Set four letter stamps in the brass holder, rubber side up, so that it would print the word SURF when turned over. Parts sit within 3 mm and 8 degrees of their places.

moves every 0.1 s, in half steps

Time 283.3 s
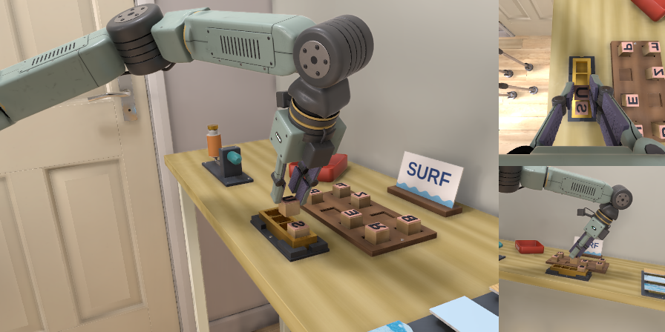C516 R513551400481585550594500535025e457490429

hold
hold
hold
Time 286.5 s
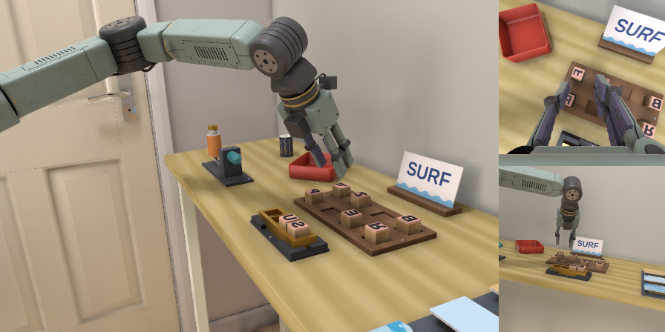C516 R537549433541585532561500421042e441490464

R545516561500568500500
R532526543499546498500
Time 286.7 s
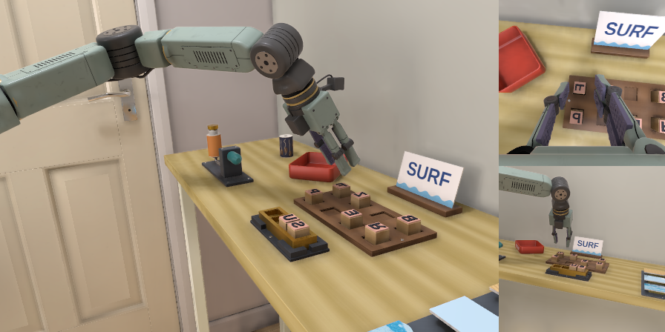C516 R542551439547585522542501409042e436493471

R518526521499526498500
R508520508
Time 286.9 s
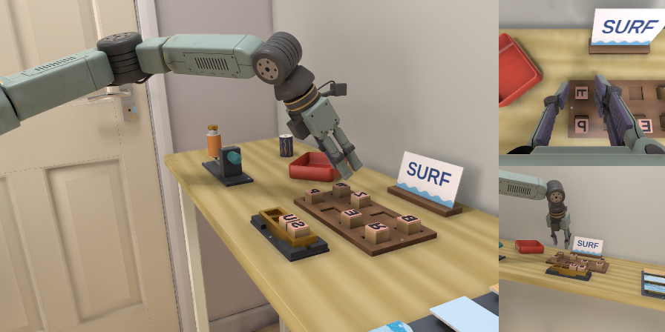C516 R543554441549585518535500406042e435496474

R501510502
hold
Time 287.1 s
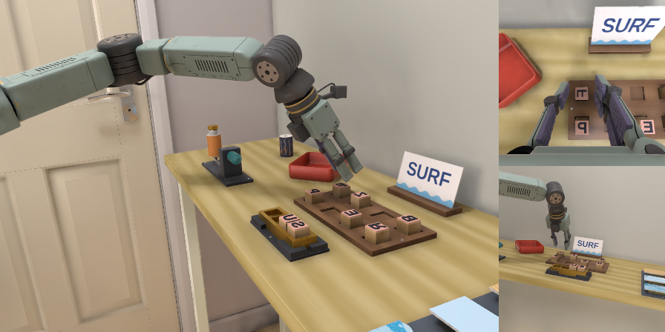C516 R543555441550585518534500406042e435497474

hold
hold
R500510500
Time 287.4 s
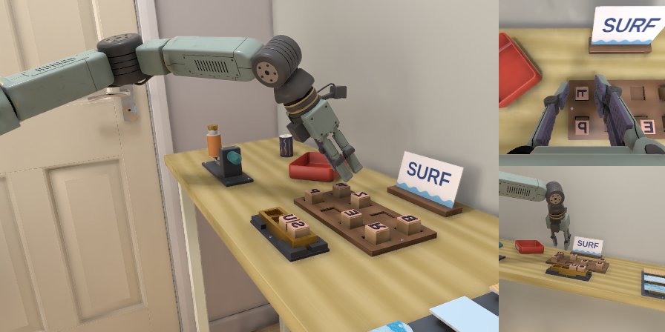C516 R543555441550585518535500406042e435497474

R499518498500498500500
R499528498
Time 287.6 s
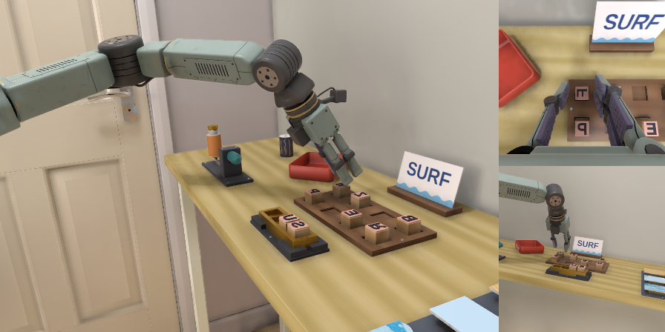C516 R543557441549585519535500406042e435498474

R500530500
R500524500
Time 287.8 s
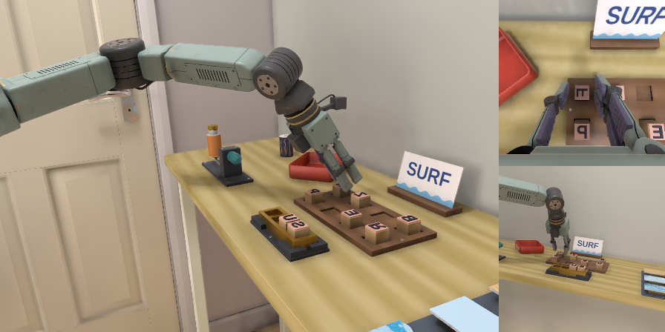C516 R543560441549585519536500407042e435499474

R500514500500500500475
R499506498
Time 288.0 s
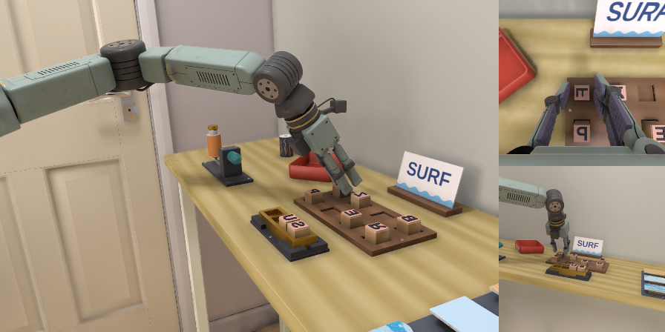C516 R543561441549585519536500407037e435500475

R500504500
hold
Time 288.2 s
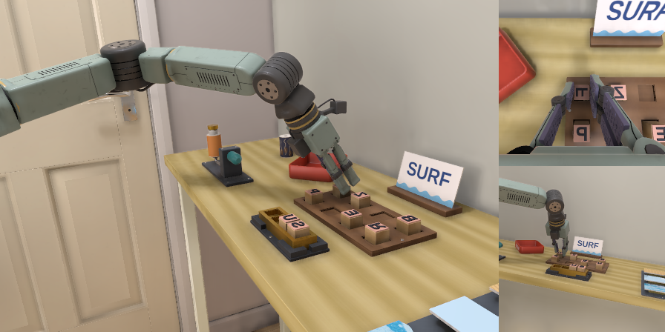C516 R543562441549585519536500407025e435500474

hold
hold
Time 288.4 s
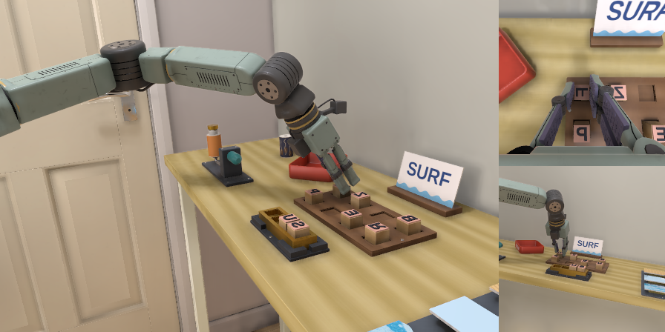C516 R543562441549585519536500407025e435500474

R500490500
R500476500
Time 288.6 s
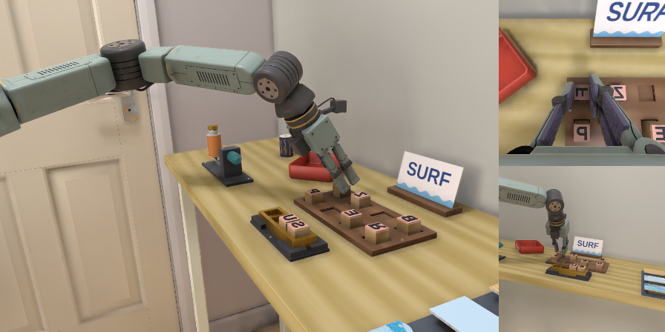C516 R543560441549585519536500407025e435500474

R497456499500502500500
R494446496500508500490
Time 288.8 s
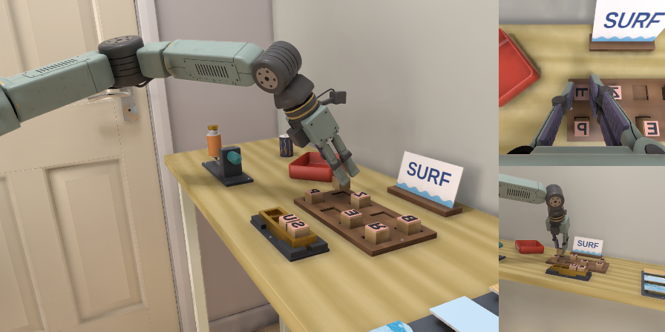C516 R543555440550585518534500406025e435498474

R481448487500524500500
R464460474500544500500
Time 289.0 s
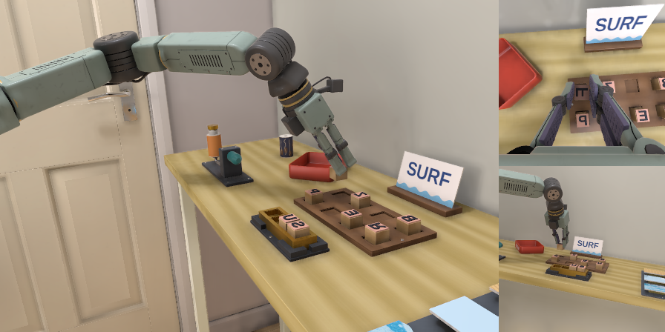C516 R540550439551585513524500403024e432496476

R448476462498566501500
R436490454498582501500
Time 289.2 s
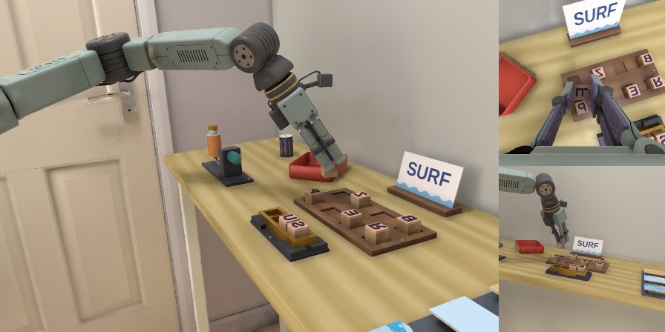C516 R534548434553585499498500400024e427496481

R430498450498588501500
R429500448500590500500
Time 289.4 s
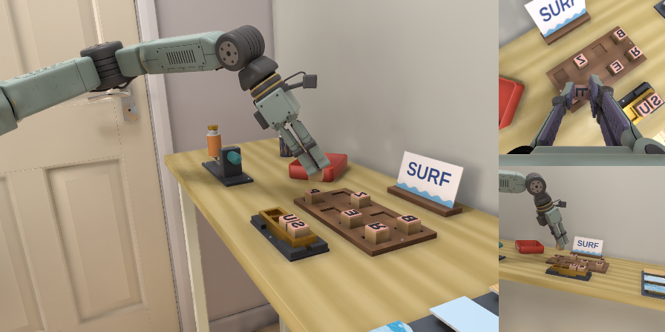C516 R526548429550585483466500406024e421499486

R427502445500594500500
R431502448498590501500
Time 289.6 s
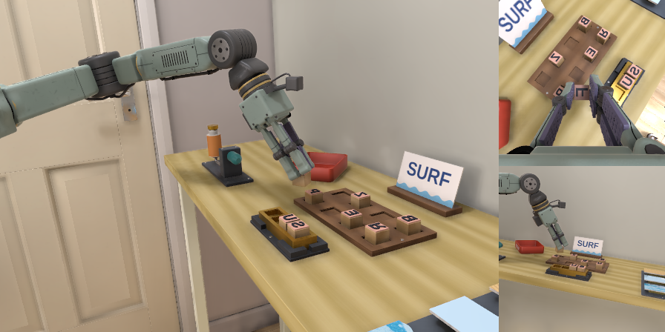C516 R519548423542585468437501422024e417505489

R432504451499586503500
R438508455499578503500
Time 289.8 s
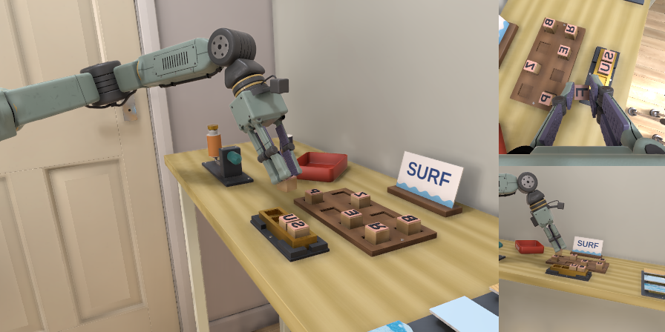C516 R512548418530585457417501444024e417510490

R456514465498558501500
R473518479498536501500
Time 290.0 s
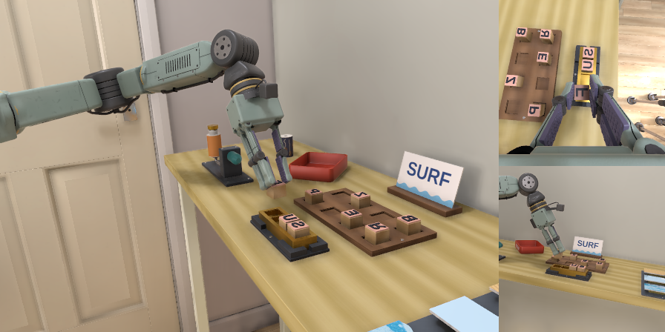C516 R508550415521585451408500460024e418514490

R487514490501518502500
R496508495
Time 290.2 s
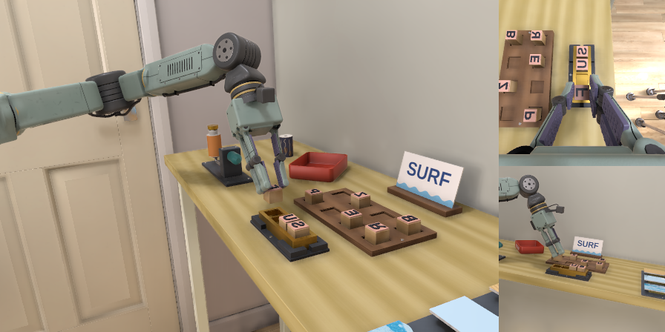C516 R507551414518585451406500465024e419515490

hold
hold
hold
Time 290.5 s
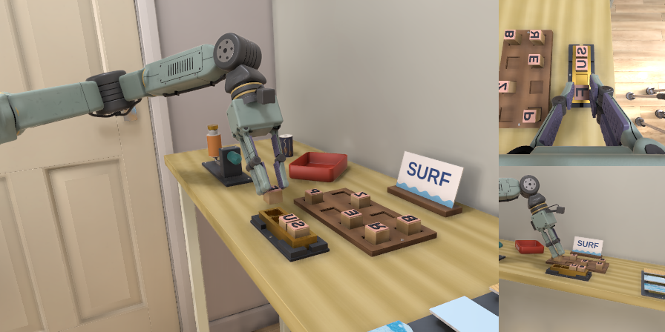C516 R507551414518585451406500465024e419515489

R500510500
R500520500500498500500
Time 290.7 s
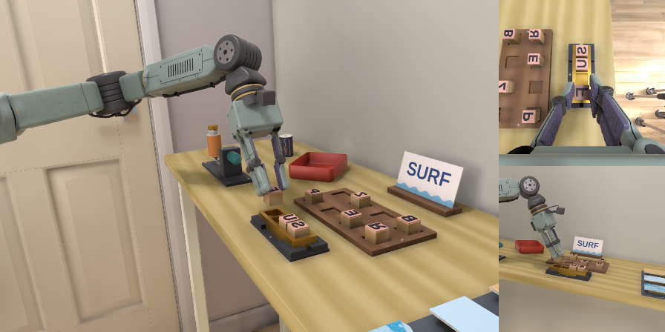C516 R507552414518585451406500465024e419516489

R500526500
R500524500
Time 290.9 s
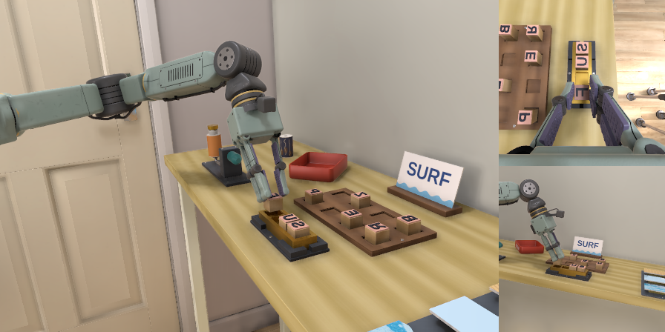C516 R507555414519585451407500464024e419517490

R500520500
R500518500
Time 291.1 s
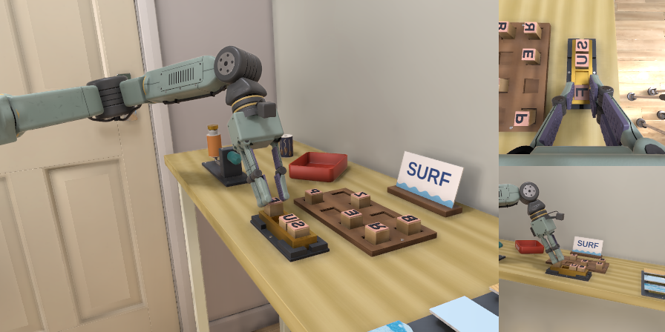C516 R507557414519585451407500464024e419518490

R500516500
R500514500
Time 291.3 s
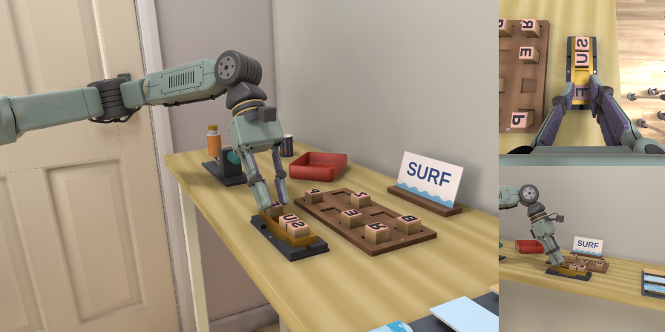C516 R507559414519585451407500464024e419519490

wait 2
R500504500500500500510
R500504500500500500509
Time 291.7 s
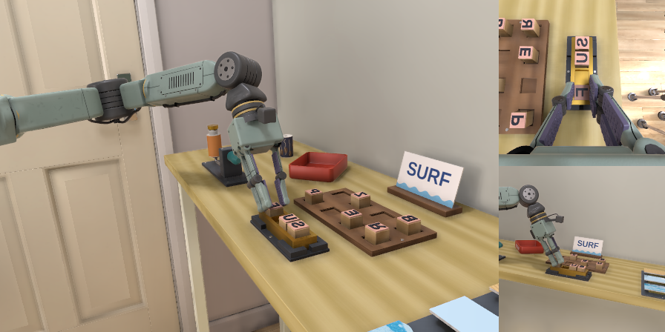C516 R507559414519585451407500464024e419520490

hold
hold
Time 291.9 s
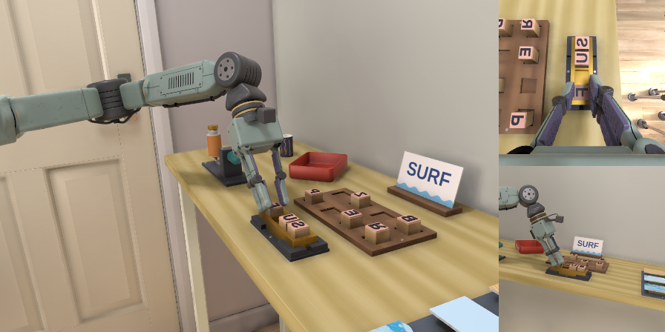C516 R507559414519585451407500464026e419520490

hold
hold
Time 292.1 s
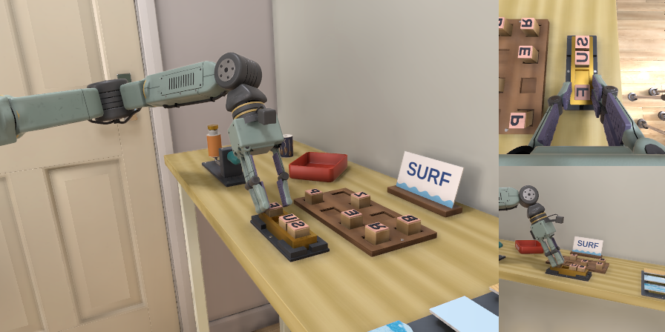C516 R507560414519585451407500464033e419520490

R500500500500500500508
R500490500
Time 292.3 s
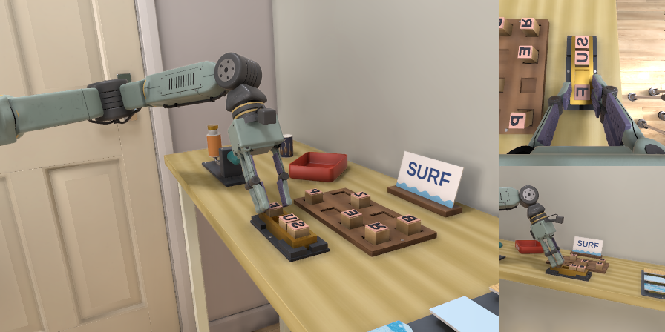C516 R507559414519585451407500464034e419520490

R500480500
R504468498
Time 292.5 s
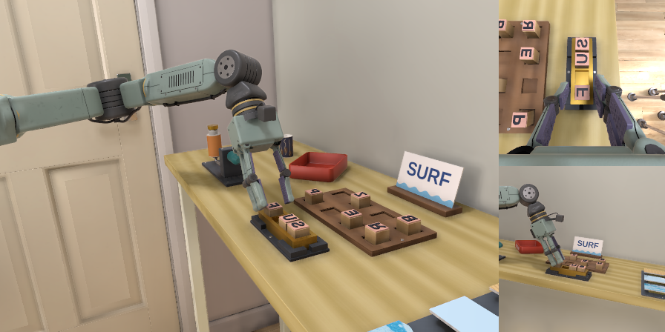C516 R507558414519585451407500464042e419519490

R509462496
R526462484
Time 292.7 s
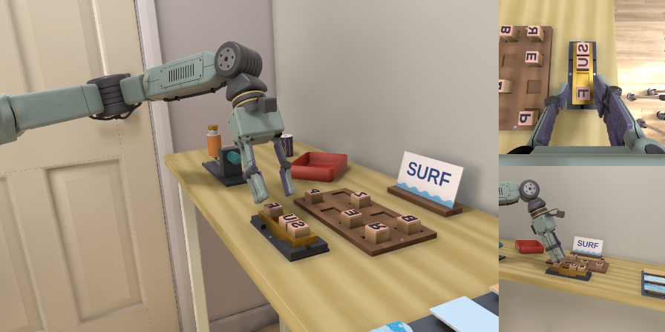C516 R508554414519585451407500464042e420517489

R546470471
R571482458
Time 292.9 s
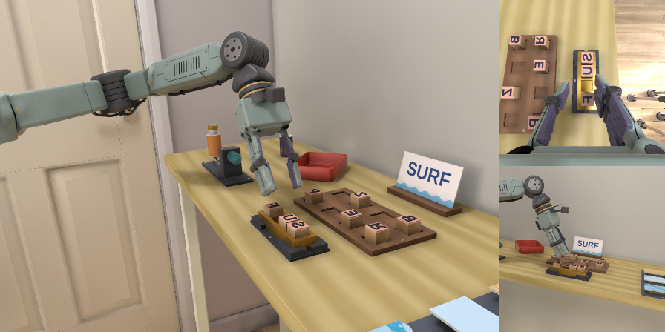C516 R512550411519585451407500464042e424515486

R587492448
R591500444
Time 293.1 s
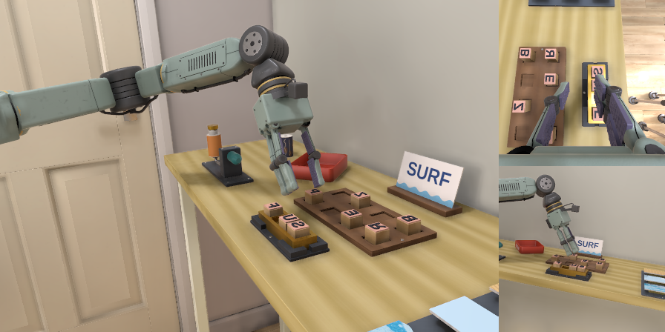C516 R522549406518585451406499465042e433513479

R593502443
R588504448501500497500
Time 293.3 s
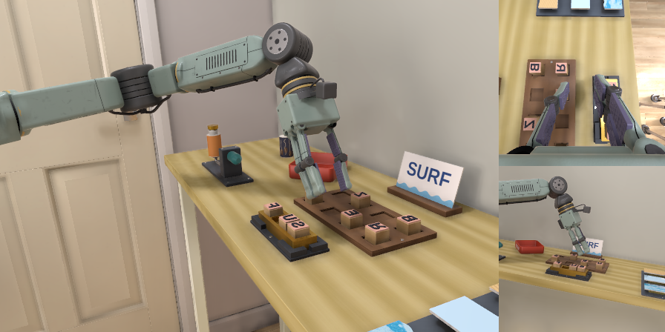C516 R531549400518585451406499465042e441513471

R581510451
R561520464499500498500
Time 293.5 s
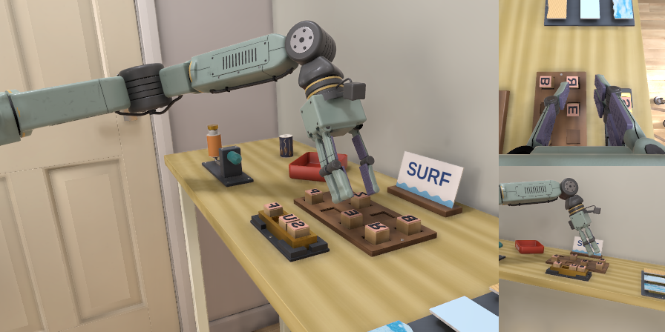C516 R540550395518585451406499465042e448512462

R539528478
R518524492
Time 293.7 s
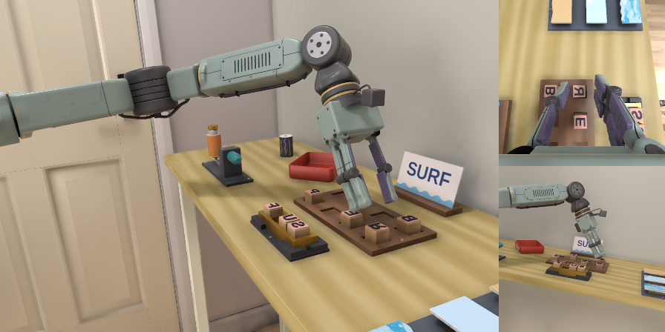C516 R544553392518585450406499465042e451514457

R505514498
R501506502
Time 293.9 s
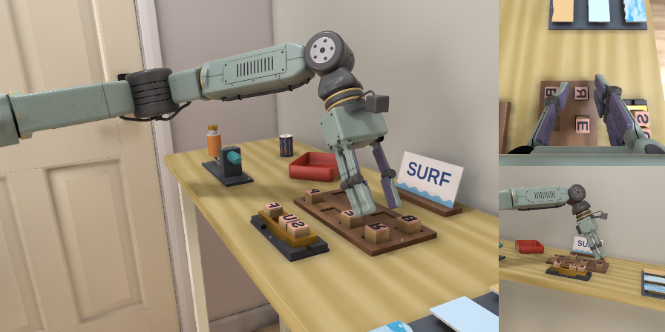C516 R545554392518585450406500465042e452515457

hold
hold
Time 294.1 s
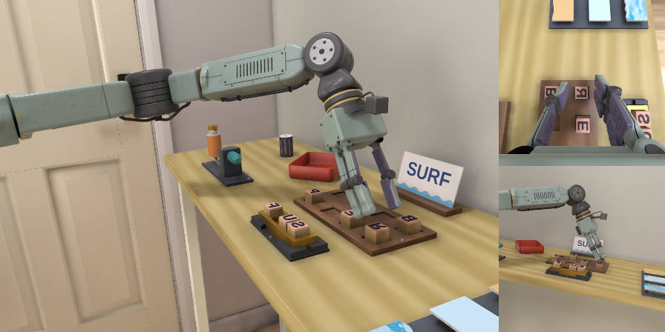C516 R545555392518585450406500465042e451515457

hold
R500508500
R500518500
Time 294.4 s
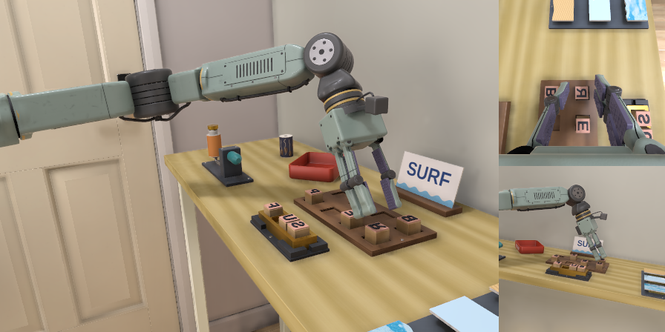C516 R545555392518585450406500465042e451515457

R500528500500498500500
R502528499
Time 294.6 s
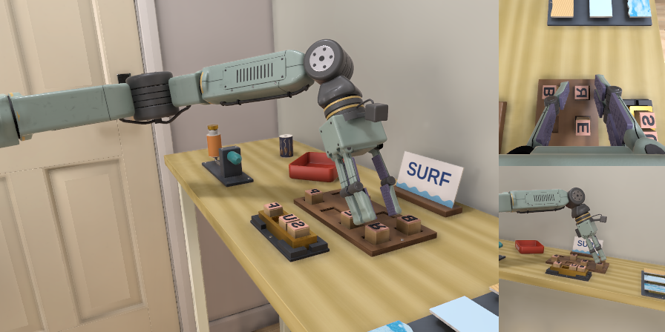C516 R545558392519585450406500465042e451517457

R502522499
R500514500500500500475
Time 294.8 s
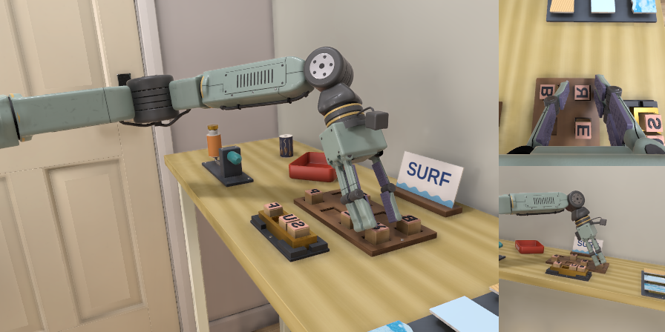C516 R545561392519585450407500464042e451518457

R498508501
R500504500
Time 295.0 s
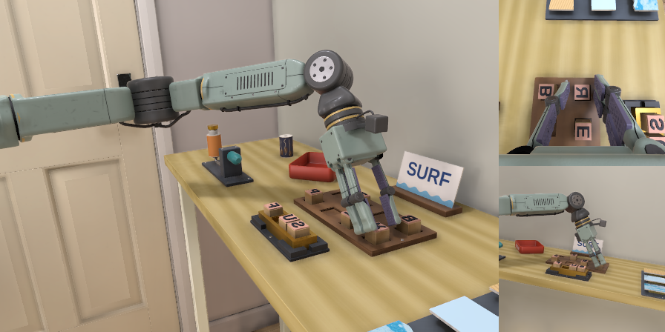C516 R545561392519585450407500464037e451518458

R500502500
hold
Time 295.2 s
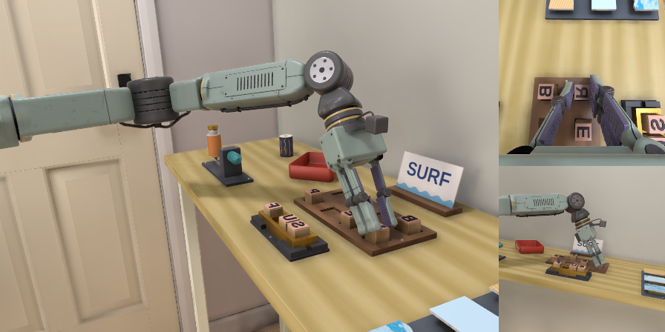C516 R545562392519585450407500464025e451518457

hold
hold
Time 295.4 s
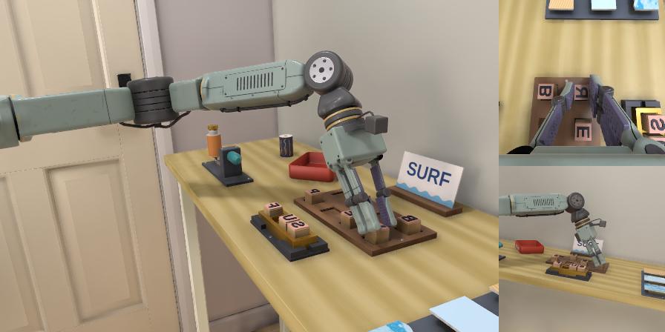C516 R545562392519585450407500464025e451518458

hold
R500488500
